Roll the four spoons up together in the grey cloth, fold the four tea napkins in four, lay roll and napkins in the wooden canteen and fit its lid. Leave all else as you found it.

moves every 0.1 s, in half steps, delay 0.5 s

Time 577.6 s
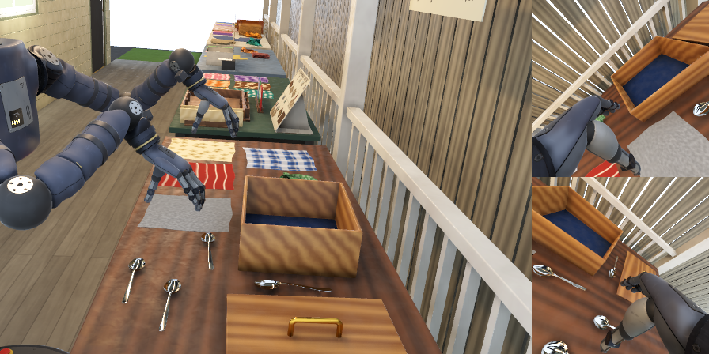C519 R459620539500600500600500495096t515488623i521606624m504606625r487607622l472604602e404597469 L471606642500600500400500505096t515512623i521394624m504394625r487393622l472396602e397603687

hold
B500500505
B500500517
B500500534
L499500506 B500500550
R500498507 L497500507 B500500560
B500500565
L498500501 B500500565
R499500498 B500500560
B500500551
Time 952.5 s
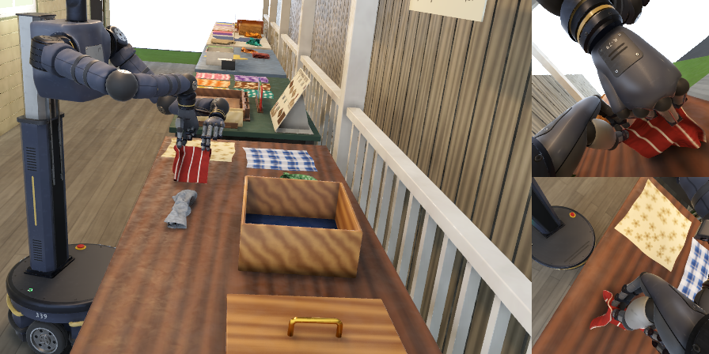C519 R435643725496583445506555583000t513537624i523551625m506551625r490543556l478542551e399581663 L459643723496584446505554584000t515461625i525447626m506446625r490457556l478459551e408627820

R502510540 L504510539
R501512539 L504512539
R500516537 L502518538502502499500e494498526
R501520536502500499500 L501520536
R502524533 L503522535
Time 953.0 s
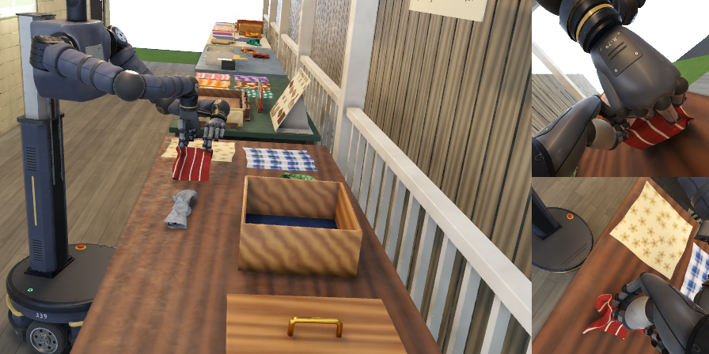C519 R436646734497583445505556583000t513537624i523551625m506551625r490543556l478542551e402582671 L460646732496584446505554584000t515461625i525447626m506446625r490457556l478459551e405628826

R501524532 L503524532
R502524533 L502526530
R502524533503500500500 L502526533
R502526533 L503526535503500500500
R501526532 L503524532
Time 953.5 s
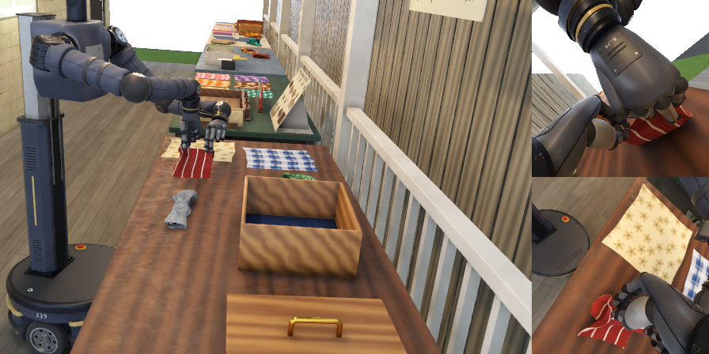C519 R436651745497584445505555583000t513537624i523551625m506551625r490543556l478542551e405585680 L460651743497585447506553584000t515461625i525447626m506446625r490457556l478459551e403629833

R501522532 L501522529
R501520529 L503522528
R500518524 L502518523
R500516517 L501514519
R499512513 L500512514
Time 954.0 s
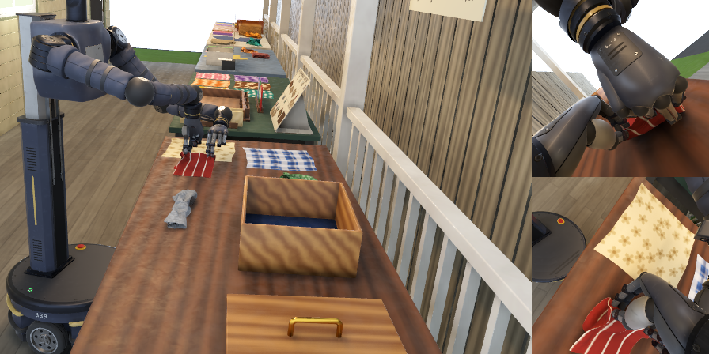C519 R437658754496584446505554584000t513537624i523551625m506551625r490543556l478542551e407590689 L461658752496585448506552585000t515461625i525447626m506446625r490457556l478459551e400630837

R500508510502500499500 L501508509
L501504504
R498500501
hold
hold
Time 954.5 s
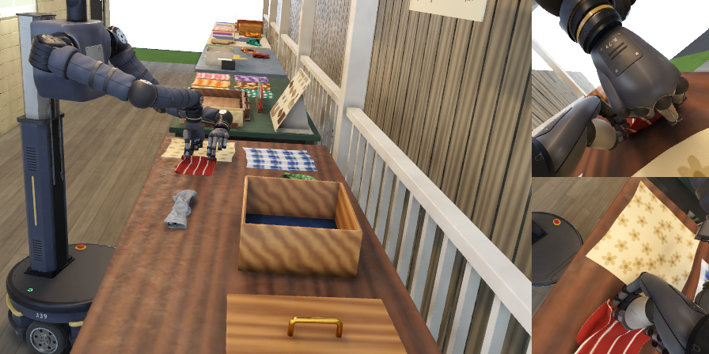C519 R437663761496584446505554584000t513537624i523551625m506551625r490543556l478542551e407593697 L461663759496585448506552585000t515461625i525447626m506446625r490457556l478459551e399630839

hold
Rt503512496i499498499m500497498r500499502l500499501 Lt501487495i498506497m500503497r500501502l500501501
Rt502501499i500507500m500506500r500497506l501499503 Lt500500498i499496499m500495499r500502506l501501503
R500500500t502493500i501513500m500513500r500498509l501498507 Lt500509499i500489499m500490500l501502507
Rt502491500i501513500m500513500r500498507l501499505 Lt499511500i499488500m500490501l501501505
Rm500509501 L500500500t499511501i499491500m500492501r500500502
Rr500500502l500500502 Lt500505500i499497500m500497500r500500502l500500502
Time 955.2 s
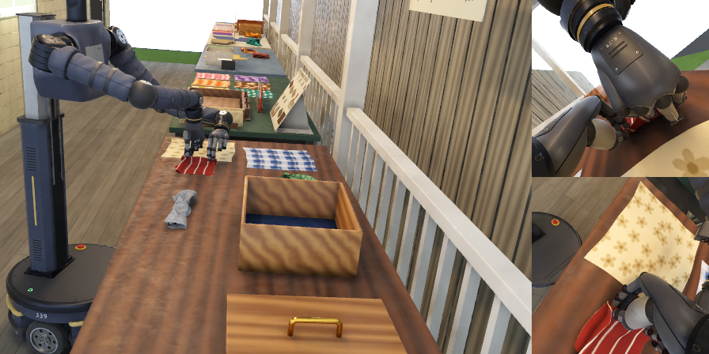C519 R437664762497584447505554584000t513537624i523551625m506551625r490543556l478542551e407594698 L461664760496585448506552585000t515461625i525447626m506446625r490457556l478459551e398630840

Rt500499500r500500502 Lt500501500r500500502
Rm500499500l500500502 Lr500500502l500500502
Rm500499500 Lr500500502
Lr500500502
Ri500499500l501500501
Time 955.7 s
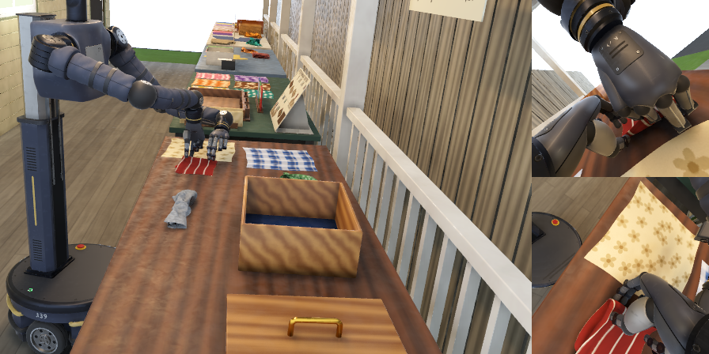C519 R437664762497584447505554584021t515529624i524565625m506565625r490540564l479540557e407594698 L462664760496585448506552585021t515471624i524435626m506435625r490459562l479460557e398630840

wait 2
R501492504e498506504 L501494504502498499500
R500486510503502500500e497510502 L501486512504498499500
R500476514507502500500e496512498 L500476514507500500500
R501468512512500499500e497508490 L500466514513500501500
R500458507522500499500e497500468 L501456509522500499500
R500452503529502499500 L501450504529500499500
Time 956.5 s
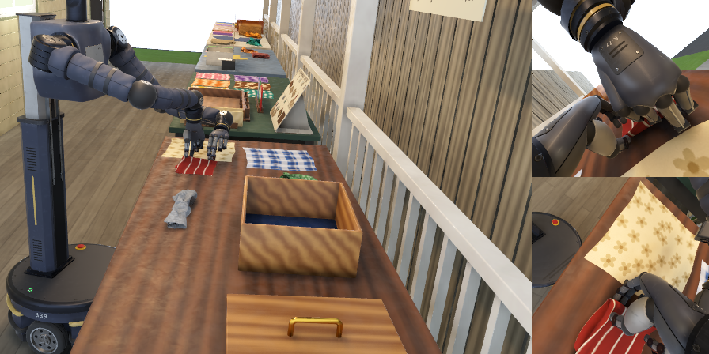C519 R437664762497584447505554584021t515529624i524564625m506565625r490540566l479540559e407594698 L462664760496585448506552585021t515471624i523435625m506435625r490459566l479460559e398630840

R499452491531508495500 L500452503532494499500
R498458480530514493500 L502458506530488501500
R495466469525522494500 L503468508524484503500
R493476463519528496500 L505478507518480502500
R493484459517530496500 L506484508516476501500
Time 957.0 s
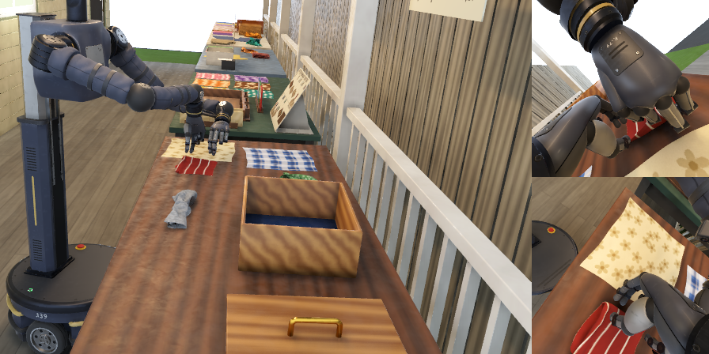C519 R438658765497588453506547588021t515529624i524564625m506565625r490540566l479540559e406596695 L462658763497589455505545589021t515471624i523435625m506435625r490459566l479460559e400626845

R493486456514530495500 L506488508514476502500
R493488456514532495500 L505490507514476502500
R493490459512532496500 L505490507511476502500
R495494462509532496500 L505492507510478503500
R497494465508534497500 L503496505508478501500
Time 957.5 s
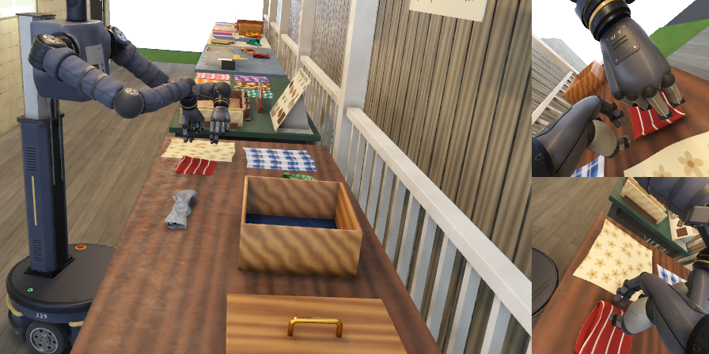C519 R437646760497598480523520595021t515529624i524564625m506565625r490540566l479540559e400598676 L463647766500598482494518598021t515471624i523435625m506435625r490459566l479460559e406618849

R499494468508534497500 L502496503507478500500
R498496470505534497500 L502496503506480501500
R499498471503536498500e480504480 L502496503504480502500
R501498474503536498500 L500498503503480500500e501496504
R501498474502534499500 L500498503503482500500
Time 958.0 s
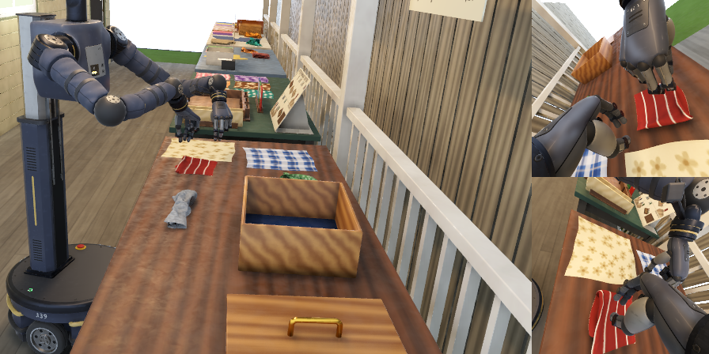C519 R435643750498600492549508587021t515529624i524564625m506565625r490540566l479540559e389601660 L464644768501600493473507596021t515471624i523435625m506435625r490459566l479460559e407616851

R501500477500534500500 L502498503503482500500
R503500476500536500500 L501500502503482500500
R503500476502536499500 L498500501500482500500
R502502479500534500500 L498498501500482500500
R503500480498534501500 L500498503500484500500
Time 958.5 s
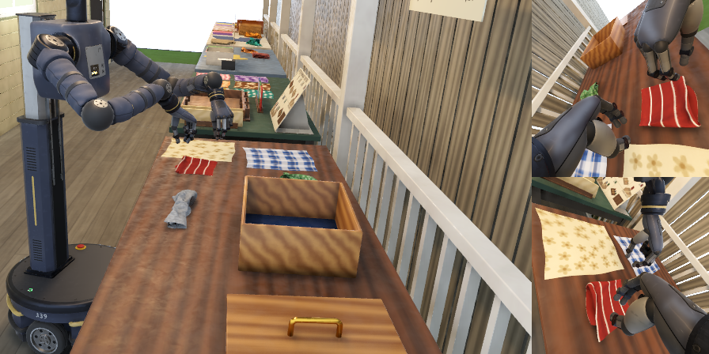C519 R435642741500600499578501563021t515529624i524564625m506565625r490540566l479540560e382603653 L465643770500600499452501588021t515471624i523435625m506435625r490459566l479460559e407616852

R503500480500534500500 L501500502500484500500
R503502480499536498500 L501500502500482500500
R503502480497536500500 L500500500500482500500
R503500480500534500500e507502510 L498500501500482500500
R502500479500534500500e509494506 L498500501500484500500
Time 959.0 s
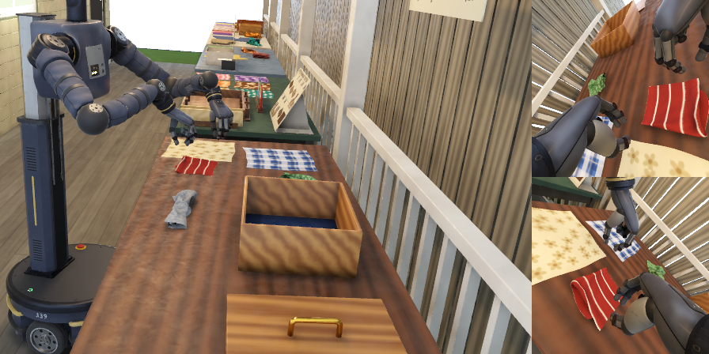C519 R436642734500600500594500533021t515529624i524564625m506565625r490540566l479540560e380606653 L465643770500600500437500578021t515471624i523435625m506435625r490459566l479460559e406616852

R502502479498536501500e510496507 L500500500502484499500
R503502480498536501500 L500500500502482499500
R505500479500534500500 L501500502500482500500
R503500480500532500500 L500500503500484500500
R502502482500532500500 L498500501500484500500
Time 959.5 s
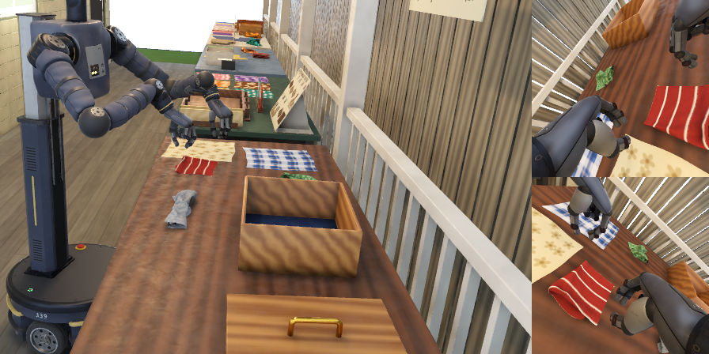C519 R437642729500600500600500500021t515529624i524564625m506565625r490540566l479540560e380609655 L465643771500600500425500566021t515471624i523435625m506435625r490459566l479460559e405618851

R502502486500526500500 L498500501500488500500
R502500489498518501500 L500500500500492500500
R501500494497510500500
L500500500500498500500
R500500500500500500500
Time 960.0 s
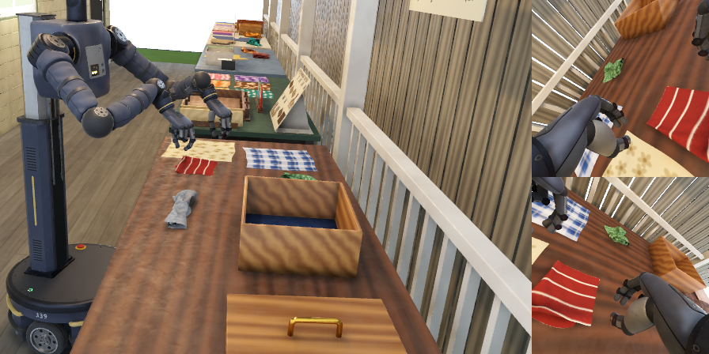C519 R437643723500600500594500467021t515529624i524564625m506565625r490540566l479540560e382610658 L465643771500600500415500553021t515471624i523435625m506435625r490459566l479460559e405620849

hold
B500500501
B500500508
B500500521
L500500503 B500500536
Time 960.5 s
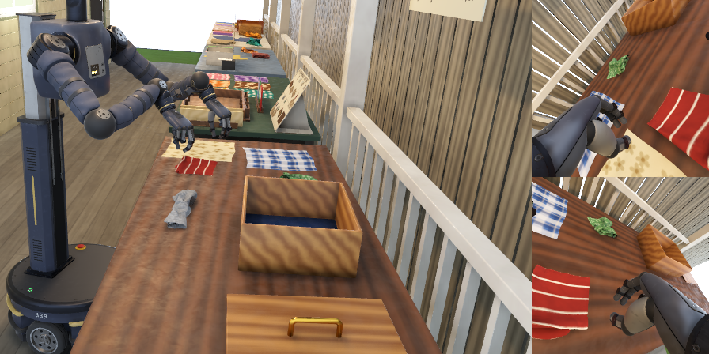C519 R438643720500600500588500453021t515529624i524564625m506565625r490540566l479540560e382611660 L465643771500600500412500547021t515471624i523435625m506435625r490459566l479460559e404621848

L499500506 B500500549
R501500504 B500500559
L500500503 B500500566
R500498503 B500500570
R498498501 B500500570
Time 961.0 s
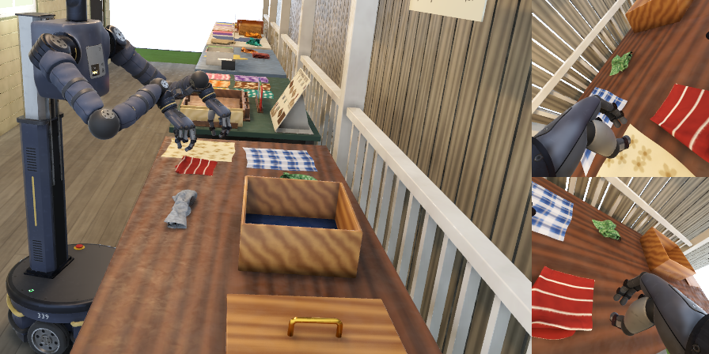C519 R440643725500600500590500456021t515529624i524564625m506565625r490540566l479540560e385611662 L465643777500600500410500543021t515471624i523435625m506435625r490459566l479460559e402621850

B500500567
B500500561
B500500552
B500500540
R500500497 B500500526
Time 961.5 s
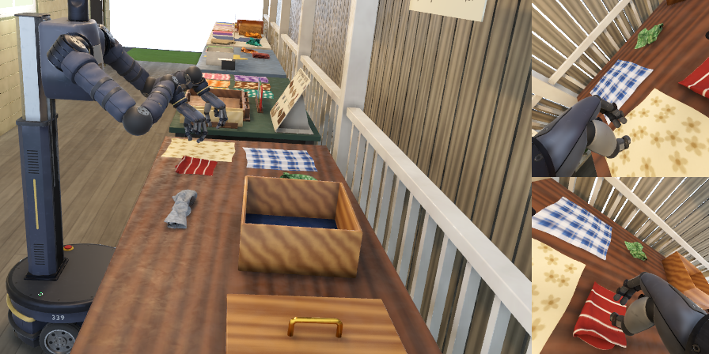C519 R445643755500600500598500480021t515529624i524564625m506565625r490540566l479540560e407611679 L457643812500600500402500520021t515471624i523435625m506435625r490459566l479460559e380620867

L500498497 B500500512
R501500494 L502500496
L502500496
hold
hold
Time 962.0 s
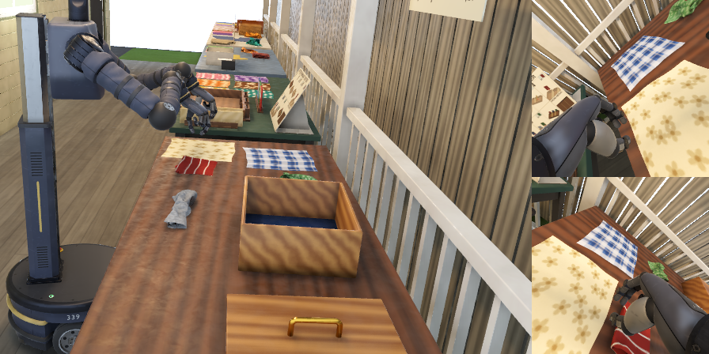C519 R444643780500600500600500500021t515529624i524564625m506565625r490540566l479540560e423611700 L445643838500600500400500500021t515471624i523435625m506435625r490459566l479460559e356620877

hold
R500510497t500493501i500508501m500507500 L500510500t500507500i500493500m500493500
R501522494 L500522497
R500532493t500494500 L499532496
R501540492i500502500 L499538496
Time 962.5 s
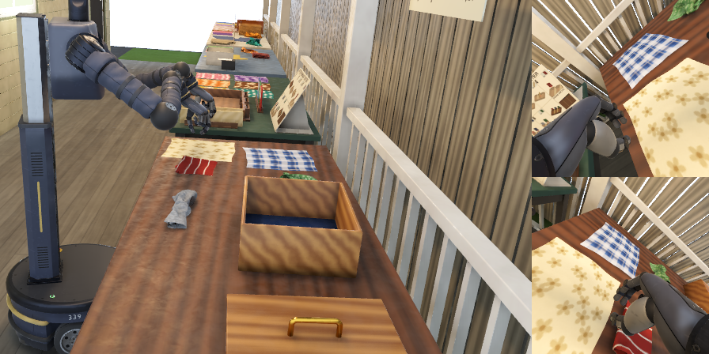C519 R444643781500600500600500501021t515529624i524564625m506565625r490540566l479540560e425611701 L444643839500600500400500499021t515471624i523435625m506435625r490459566l479460559e354621877

R502546489501500502500m500501500 L500546497501500502500
R500552490 L500550497
R500550493 L501550494
R501546494e491508491 L499548496498500501500
R500538497 L500540500
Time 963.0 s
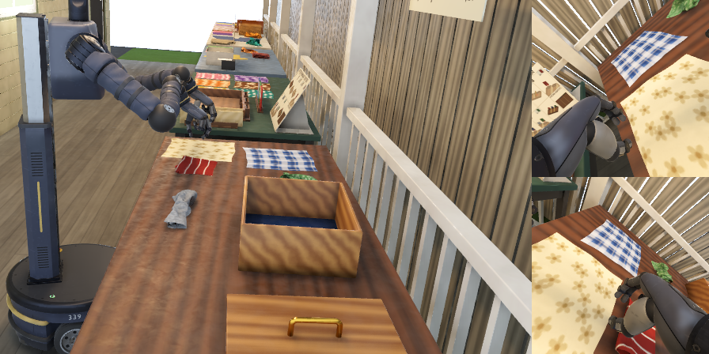C519 R445648780500600500600500501034t515522625i524572626m506571625r490540566l479540560e423613700 L444648838500600500400500499034t515478624i523428625m506428625r490459566l479460559e352622876

R500532500 L500532500
R500524500 L500522500
R500516500 L500514500
L500508500
hold
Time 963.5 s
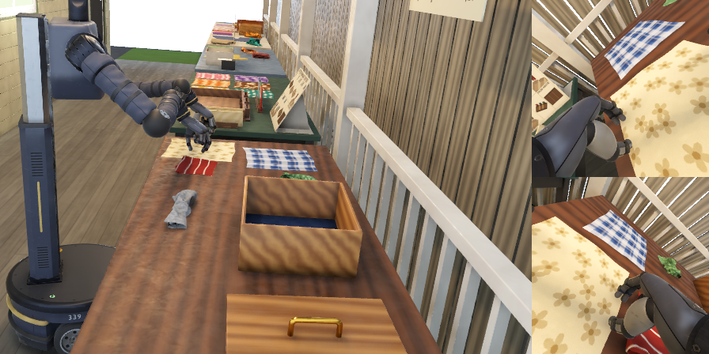C519 R445662777499600500600501501035t515522624i524572626m506572626r490540566l479540560e419617696 L444662837499600500400499499035t515478624i523428625m506428625r490459566l479460559e350626874

hold
hold
R499502498 L498502501
L498504501
R500502500 L500506500
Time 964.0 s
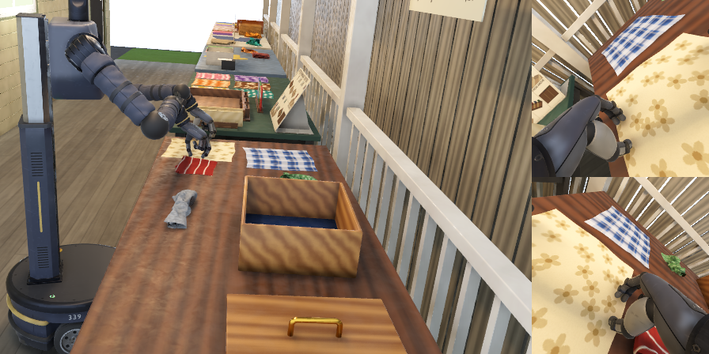C519 R445667778499600500600501501035t515522624i524572626m506572626r490540566l479540560e418619696 L444667837499600500400499499035t515478624i523428625m506428625r490459566l479460559e349628873

R500504500 L500506500
L500506500
R500504500 L499508498
R500506500
Li501499500
L500508500
Lm500499501
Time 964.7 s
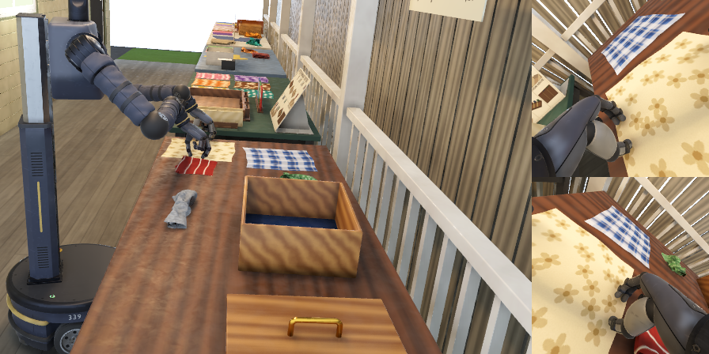C519 R445667777499600500600501501035t515522624i524572626m506572626r490540566l479540560e418619696 L444667838499600500400499499035t515478624i523429625m506428625r490459566l479460559e348628872

Li501498501
Ri499500499m501501500
hold
Rt500504500i500495500m500495500 Lt500496500i500504500m500504500
Ri500497500m500496500 Li500505500m500505500
Ri500497500 Lt500496500
R500506500t500504500i500496500m500496500 L497510500t500496500i500505500m500505500
Rm500496500 Lt500496500i500505500m500505500
Rt500504500i500496500
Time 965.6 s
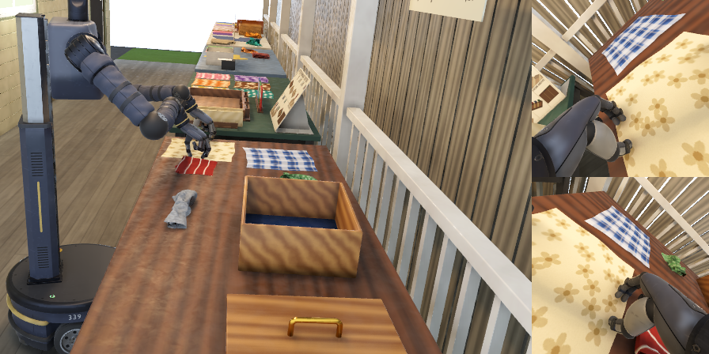C519 R445667777500600500600500501034t515522624i523572625m507572625r490540566l479540560e417619696 L444667838500600500400500499034t515478624i524429625m506429625r490459566l479460559e348628872

Rt500504500i500496500m500496500 Lt500496500i500505500m500505500
Rt500504500i500496500m500496500 Lt500496500i500504500m500504500
Rt500504500i500496500m500496500 Lt500496500i500504500m500504500
Rt500504500i500496500m500496500 Lt500496500i500504500m500505500
Rt500505500i500496500m500496500 Lt500495500i500504500
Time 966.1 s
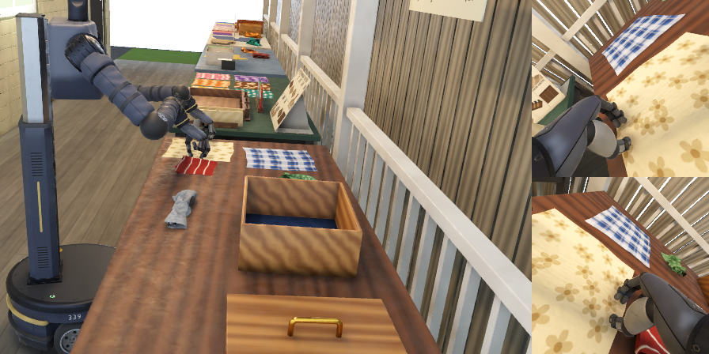C519 R445667777499600501600501501025t515526624i524566625m506566625r490540566l479540560e417619696 L444667837500600500400500499023t515473624i524435625m507435625r490459566l479460559e348628872

R503508500t500505500i500496500m500496500 Lt500495500i500504500m500505500
Rt500505500i500496500m500496500 Lt500494500i500504500m500505500
Rt500506500i500496500m500496500 Lt500493499i500505500m500505500
R502506499i500495500m500496500 Lt500493499i500505500m500505500
Rt500506499i500495500m500495500 Lt500493499i500505500m500505500
